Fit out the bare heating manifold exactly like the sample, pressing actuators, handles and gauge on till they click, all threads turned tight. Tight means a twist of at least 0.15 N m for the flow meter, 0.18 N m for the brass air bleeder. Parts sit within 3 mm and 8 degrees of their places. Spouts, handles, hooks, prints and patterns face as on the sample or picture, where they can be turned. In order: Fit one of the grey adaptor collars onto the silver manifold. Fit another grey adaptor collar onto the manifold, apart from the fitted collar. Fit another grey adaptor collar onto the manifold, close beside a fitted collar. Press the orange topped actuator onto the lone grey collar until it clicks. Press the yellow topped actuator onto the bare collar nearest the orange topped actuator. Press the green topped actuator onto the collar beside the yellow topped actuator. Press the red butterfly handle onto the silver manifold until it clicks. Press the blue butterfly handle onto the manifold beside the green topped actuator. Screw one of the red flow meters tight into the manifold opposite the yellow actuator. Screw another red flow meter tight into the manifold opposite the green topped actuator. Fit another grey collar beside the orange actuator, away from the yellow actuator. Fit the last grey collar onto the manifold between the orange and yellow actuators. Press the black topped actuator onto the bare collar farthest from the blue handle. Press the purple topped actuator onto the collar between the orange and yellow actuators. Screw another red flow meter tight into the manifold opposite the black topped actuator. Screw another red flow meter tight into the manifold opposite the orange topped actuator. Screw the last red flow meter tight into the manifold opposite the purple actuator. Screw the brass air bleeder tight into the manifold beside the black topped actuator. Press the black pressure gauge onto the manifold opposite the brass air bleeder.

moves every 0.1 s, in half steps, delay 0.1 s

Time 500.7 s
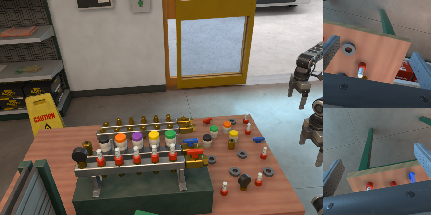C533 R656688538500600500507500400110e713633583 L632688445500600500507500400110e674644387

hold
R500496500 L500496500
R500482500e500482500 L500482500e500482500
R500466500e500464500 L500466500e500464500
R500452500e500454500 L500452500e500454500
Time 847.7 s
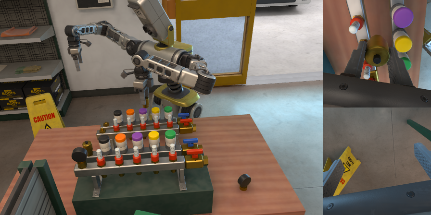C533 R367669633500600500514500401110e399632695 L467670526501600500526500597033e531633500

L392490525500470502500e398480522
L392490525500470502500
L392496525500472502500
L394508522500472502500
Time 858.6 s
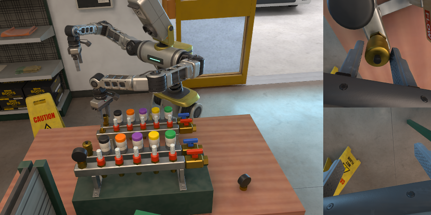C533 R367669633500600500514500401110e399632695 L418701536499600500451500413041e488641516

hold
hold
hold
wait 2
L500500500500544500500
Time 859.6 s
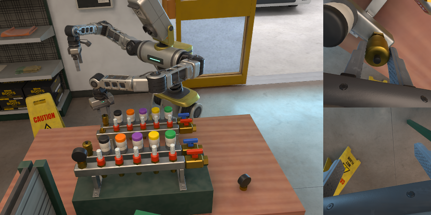C533 R367669633500600500514500401110e399632695 L418701536500600501406500466033e488642516

L500500500500606500500
L500500500500606500500
L500500500500608500500
L500500500500608500500
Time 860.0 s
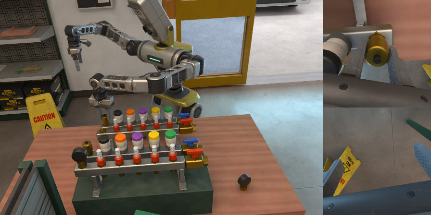C533 R367669633500600500514500401110e399632695 L418701536500600501410500544033e487643516

L500498500500606500500
L500498500500606500500
L500498500500606500500
L500498500500606500500
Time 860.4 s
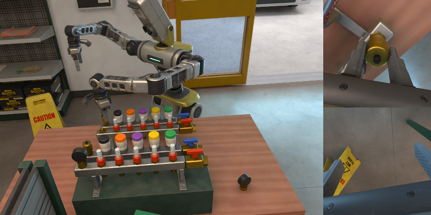C533 R367670633500600500514500401110e399632695 L418701536501600500468500595033e487644517

L500498500500606500500
L500498500500608500500
L500498500500608500500
L500498500500606500500
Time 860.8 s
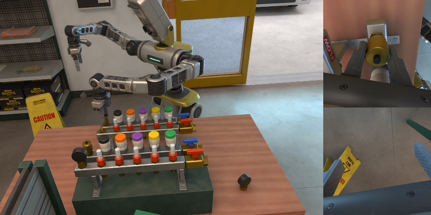C533 R367669633500600500514500401110e399632695 L418701536501600500545500589033e487645517

L500498500500606500500
L500498500500606500500
L500498500500606500500
L500498500500608500500
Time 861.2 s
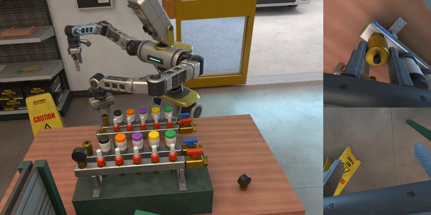C533 R367669633500600500514500401110e399632695 L418701536500600499595500531033e487646516

L500498500500608500500
L500498500500606500500
L500498500500606500500
L500498500500606500500
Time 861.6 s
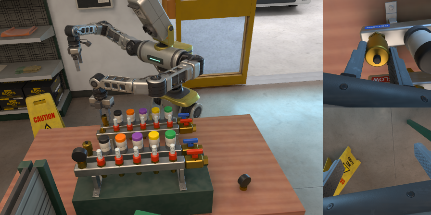C533 R367669633500600500514500401110e399632695 L418701536500600499584500446033e488646516

L500496500500606500500
L500496500500608500500
L500496500500608500500
L500496500500606500500
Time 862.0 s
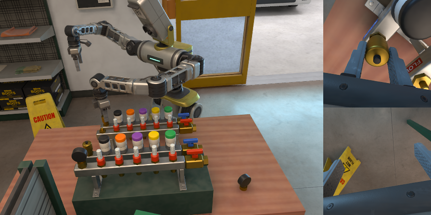C533 R367670633500600500514500401110e399632695 L418701536499600500529500404033e488647516

L500496500500598500500
L500496500500562500500
L500496500500524500500
hold
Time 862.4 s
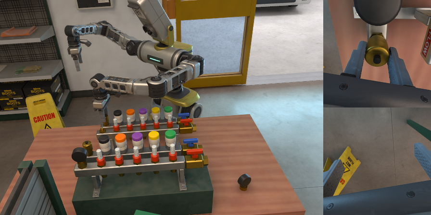C533 R367670633500600500514500401110e399632695 L418702536499600500482500402033e488647516

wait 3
L500494500
L500492500
hold
hold
L500492500500500500510
L500492500500500500508
hold
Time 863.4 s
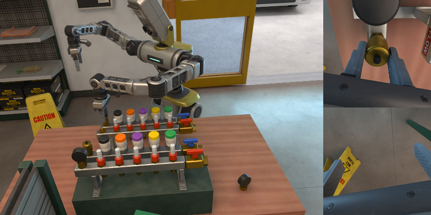C533 R367669633500600500514500401110e399632695 L418700536499600500482500402042e488646516

hold
L500504500500484498500
L500502500500442500500
L500500502500408500500
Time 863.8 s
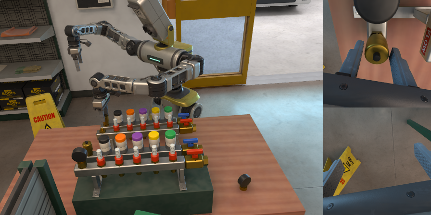C533 R367670633500600500514500401110e399632695 L418700536500600500492500400041e488646516

L502500500500396500500
L500502500500394500500
L500502500500394500500
L500500500500394500500
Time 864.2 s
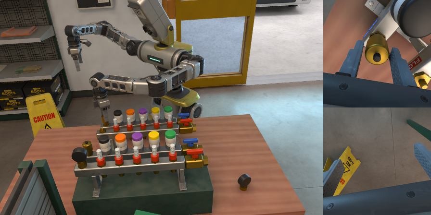C533 R367670633500600500514500401110e399632695 L418701536500600499564500423041e488646516

L500500500500394500500e502492500
L500500500500394500500
L500500500500392500500
L500500500500392500500
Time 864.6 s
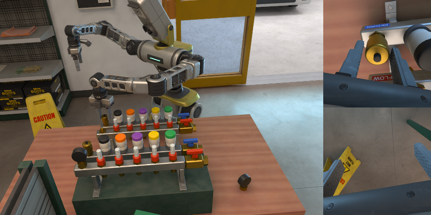C533 R367669633500600500514500401110e398632696 L418701536500600499600500491041e487645516

L500500500500394502500
L500500500500394502500
L502500498500394500500
L500500500500394500500
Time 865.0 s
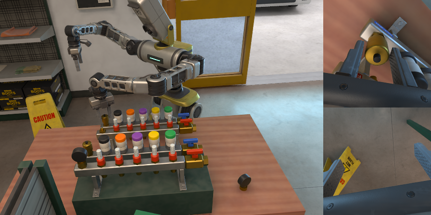C533 R367669633500600500514500401110e398632696 L418701536500600499576500565041e487645516

L500500500500394500500
L500500500500394500500
L500500500500392500500
L500500500500392500500
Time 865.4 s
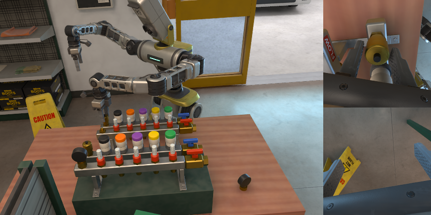C533 R367669633500600500514500401110e398632696 L418701536501600500507500600041e487645516

L500500500500394500500e498488502
L500500500500394500500
L500500500500394500500
L500500500500394500500
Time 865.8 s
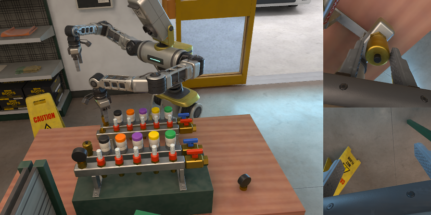C533 R367670633500600500514500401110e399632695 L418701536501600500434500575041e487643517

L500500500500394500500
L500500500500394500500
L500500500500392500500
L500500500500392500500
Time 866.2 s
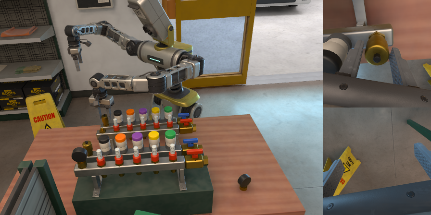C533 R367670633500600500514500401110e399632695 L418701536500600500400500506041e488642517

L500500500500394500500
L500500500500394500500
L500500500500394500500
L500500500500410500500
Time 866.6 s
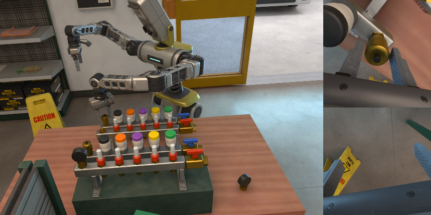C533 R367669633500600500514500401110e399632695 L418701536500600500426500433041e488641517

L500500500500450500500
hold
hold
L500500502500500500460
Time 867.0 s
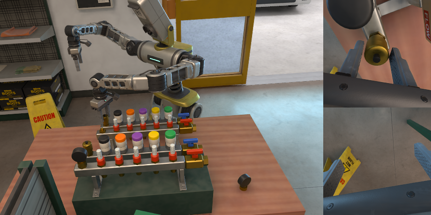C533 R367669633500600500514500401110e399632695 L418701536499600500451500413041e488640517

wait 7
L500504500
hold
hold
L500504500500544500500
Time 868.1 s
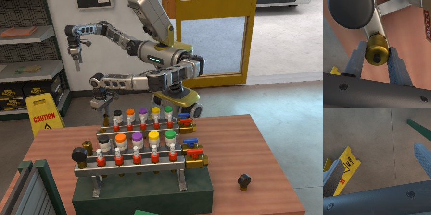C533 R367669633500600500514500401110e399632695 L418701536499600500451500413033e488640517

L500504500500590500500
L500504500500606500500
L500504500500608500500
L500504500500608500500
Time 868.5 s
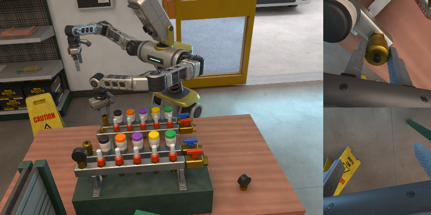C533 R367669633500600500514500401110e399632695 L418701536500600500410500457033e488642516

L500504502500608500500
L500502502500608500500
L500502500500608500500
L500502500500608500500
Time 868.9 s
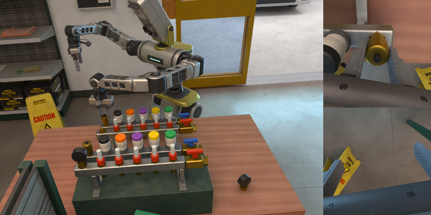C533 R367670633500600500514500401110e399632695 L418701536500600500406500534033e488643516

L500502500500608500500
L500502500500606500500
L500502500500606500500
L500502500500606500500
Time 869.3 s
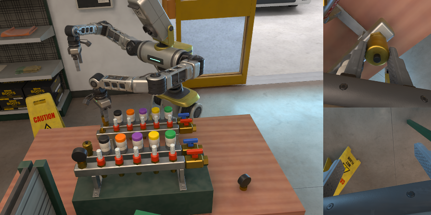C533 R367669633500600500514500401110e399632695 L418701536500600500458500591033e487644517

L500500500500606500500
L500500500500606500500
L500500500500608500500
L500500500500608500500
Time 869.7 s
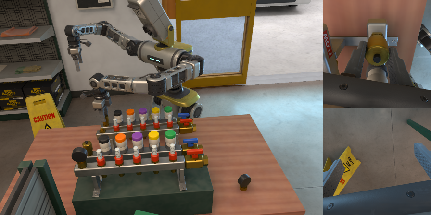C533 R367669633500600500514500401110e399632695 L418701536501600500535500594033e487645517

L500500500500606500500
L500500500500606500500
L500498500500606500500
L500498500500606500500
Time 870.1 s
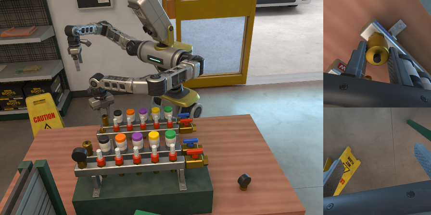C533 R367669633500600500514500401110e399632695 L418701536500600500592500540033e487645516

L500498500500606500500
L500498500500608500500
L500498500500608500500
L500498500500606500500
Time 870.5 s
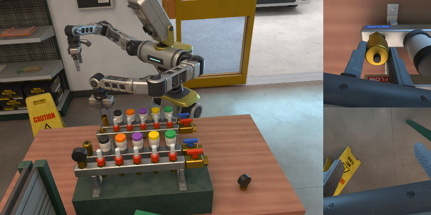C533 R367669633500600500514500401110e399632695 L418701536500600499593500463033e488646516

L500498500500606500500
L500496500500606500500
L500496500500606500500
L500496500500608500500
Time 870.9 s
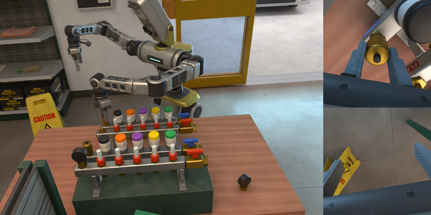C533 R367670633500600500514500401110e399632695 L418701536500600500539500408033e488647516

L500496500500600500500
L500496500500562500500
L500496500500524500500
hold
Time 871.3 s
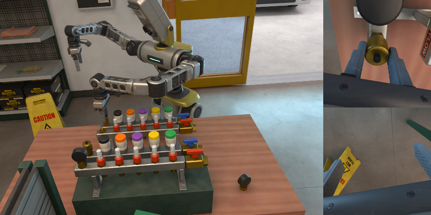C533 R367669633500600500514500401110e399632695 L418701536499600500483500401033e488647516

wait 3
L500494500
L500492500
hold
hold
L500492500500500500510
L500492500500500500508
hold
hold
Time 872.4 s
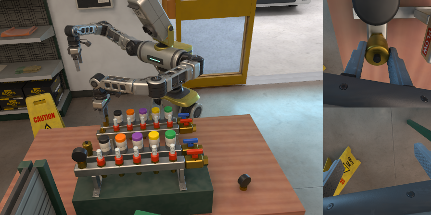C533 R367670633500600500514500401110e399632695 L418701536499600500482500402036e488646516

hold
hold
L500504500502476500500
L500502500502434500500
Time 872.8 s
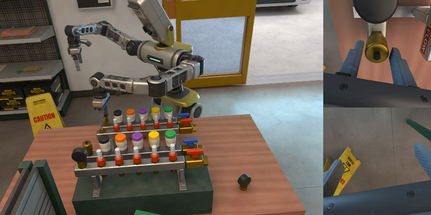C533 R367670633500600500514500401110e399632695 L418700536499600500484500401041e488646516

L500502500500406500500
L500502500500396500500
L500500500500396500500
L502500500500396500500
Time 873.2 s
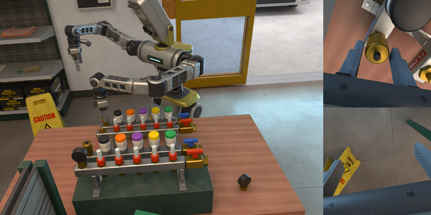C533 R367670633500600500514500401110e399632695 L418700536499600500550500414041e488646516

L502500500500394500500
L500502500500394500500e496492502
L500502500500394500500
L500500500500396500500
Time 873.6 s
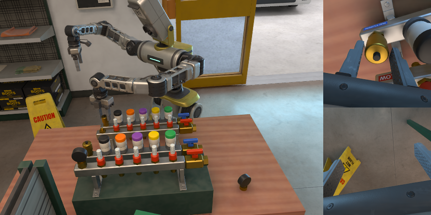C533 R367669633500600500514500401110e399632695 L418701536500600499597500474041e488645516

L500500500500396500500
L500500500500394500500
L500500500500394500500
L500500500500394500500
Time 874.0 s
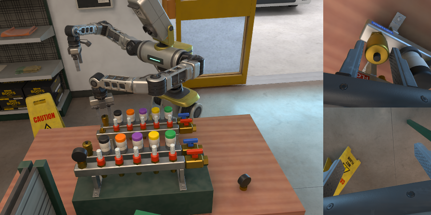C533 R367670633500600500514500401110e399632695 L418701536500600499587500550041e487645516

L500500500500396500500
L500500500500396502500
L500500500500394502500
L500502500500394500500
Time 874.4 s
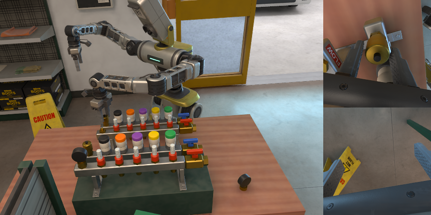C533 R367670633500600500514500401110e399632695 L418701536500600500527500596041e488644516

L500502500500396500500
L500500500500396500500
L500500500500394500500
L500502500500394500500
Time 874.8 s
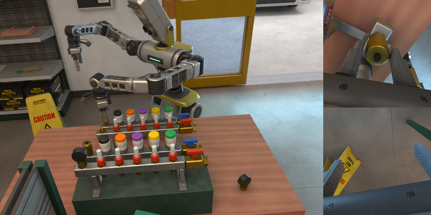C533 R367669633500600500514500401110e399632695 L418701536500600500451500587041e488644516

L500502500500394500500
L500500500500396500500e502490500
L500500500500396500500
L500500502500394500500
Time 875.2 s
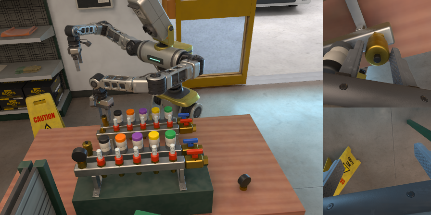C533 R367669633500600500514500401110e399632695 L418701536500600500404500528041e488642516

L500502500500418500500
L500500500500460500500
hold
hold
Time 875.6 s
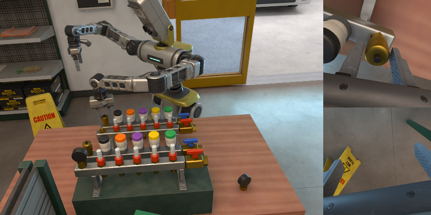C533 R367669633500600500514500401110e399632695 L418701536500600500402500480041e488642516

L500500500500500500460
hold
hold
L500500500
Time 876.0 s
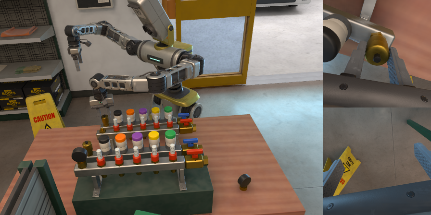C533 R367669633500600500514500401110e399632695 L418701536500600500402500480033e488642516

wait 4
L500504500
hold
hold
L500504500500544500500
L500504500500588500500
L500504500500606500500
L500502500500608500500
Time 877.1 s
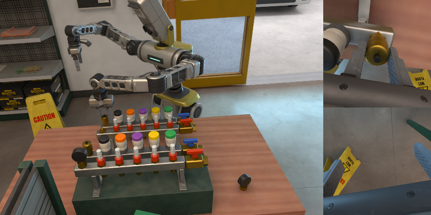C533 R367669633500600500514500401110e399632695 L418701536500600500402500519034e487643516

L500502496500612500500
L500502498500614500500
L502502502500614500500
L504502504500616500500
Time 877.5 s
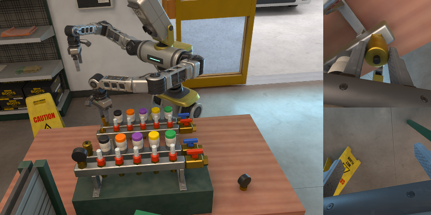C533 R367670633500600500514500401110e398632695 L418701536500600500442500581034e487644516

L504502502500616498500
L500502500500616500500
L500502500500616500500
L504502500500614500500
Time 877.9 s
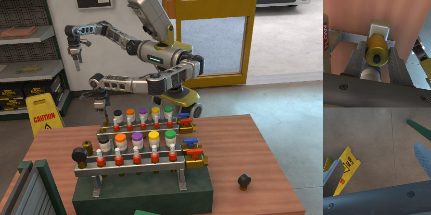C533 R367670633500600500514500401110e398632695 L418701536501600500517500599034e487645516

L500500500500614500500
L500500500500614500500
L498500502500614500500
L498500500500614500500
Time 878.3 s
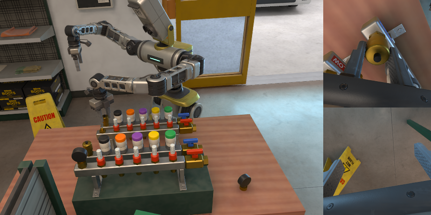C533 R367670633500600500514500401110e399632695 L418701536500600500581500558034e487645516

L500500500500616500500
L500500500500614502500
L500500498500614500500
L500500502500614500500
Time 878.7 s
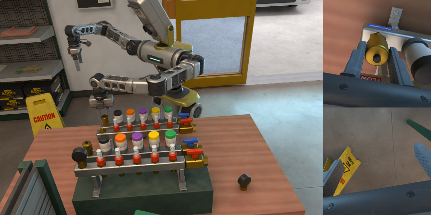C533 R367669633500600500514500401110e399632695 L418701536500600499599500484034e487646516

L501500506500614500500
L503500506502616500500
L500500500502614500500
L498500498500614500500
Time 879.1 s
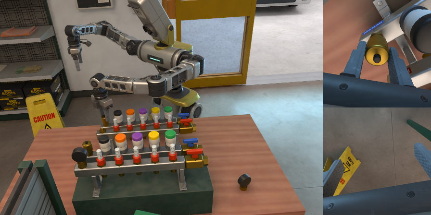C533 R367669633500600500514500401110e399632696 L419701536500600500558500419034e488646516

L498500498500614500500
L502500502500606500500
L504500502500572500500
hold
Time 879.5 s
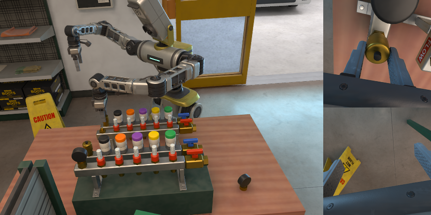C533 R367670633500600500514500401110e399632696 L418701536499600501491501400034e488647516

hold
L502500500
L502500500500508500510
hold
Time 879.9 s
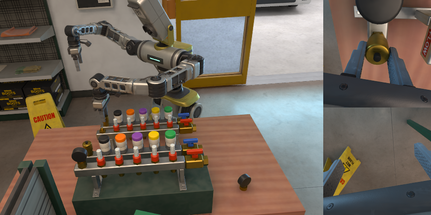C533 R367670633500600500514500401110e399632695 L418701536499600501485501401043e488647516

hold
hold
hold
hold
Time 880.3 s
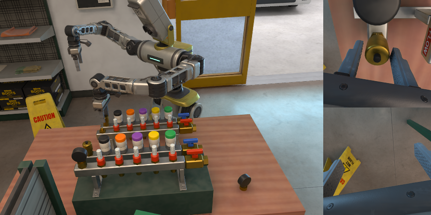C533 R367669633500600500514500401110e399632695 L418701536499600501483501402043e488647516

L500498500500454500500
L500498500500408500500
L500500500500390500500
L500502498500388498500
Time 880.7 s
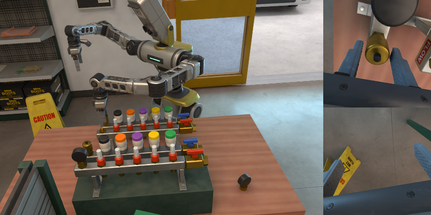C533 R367669633500600500514500401110e399632695 L418701536499600500525501403043e488646516

L500500500500388498500
L500500500500388500500
L500500500500388500500
L500500500500388500500
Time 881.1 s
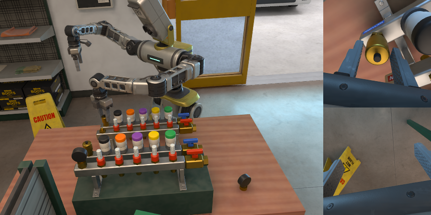C533 R367669633500600500514500401110e399632695 L418701536500600500589500454043e488646516

L500500500500388500500
L500496500500396500500e502490500
L500480500500434500500
L500460500500476500500
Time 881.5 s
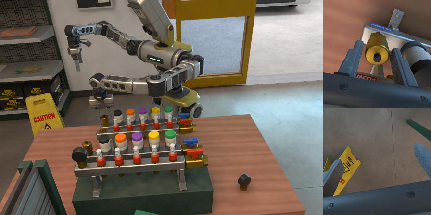C533 R367669633500600500514500401110e398632695 L418700536500600500596500529043e487644516

L502430500500492500500
L507408495500492500500
L528408483500486500500
L549424470500482500500
